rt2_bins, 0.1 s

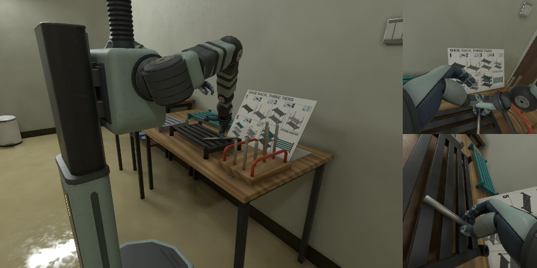R 545 70 761, 2 -1 -100, 72 70 1, 12, tips 12 25 105, 21 48 106, 5 52 105, -8 34 50. L 519 147 980, 0 -82 -57, -100 0 0, 28, tips 13 -19 104, 20 -59 105, 5 -59 105, -8 -34 55. Base. Camera -214 -678 1147, 60 73 -33, 77 -64 1

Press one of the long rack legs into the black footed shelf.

0 128 128 128 128 128 128 193 128 127 128 128 128 128 128 128 128 128 128 128 128 128 128 128 128 128 167 128 128 128 128 128 128 128 128 128 128 128 128 128 128 128
